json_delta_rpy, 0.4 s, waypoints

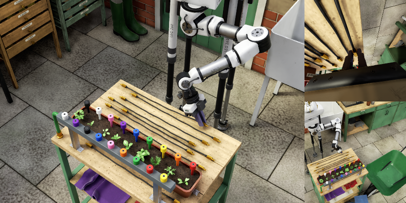R 612 203 873, 9 48 -87, -98 18 -1, 14. Base. Camera 1743 504 2199, -63 -30 -72, -43 90 -1

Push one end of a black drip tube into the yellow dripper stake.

{"arm": {"position": {"x": 56.8, "y": -16.8, "z": 66.6}, "rotation": {"roll": -21.9, "pitch": -6.2, "yaw": 14.0}, "grip": 0.00}}
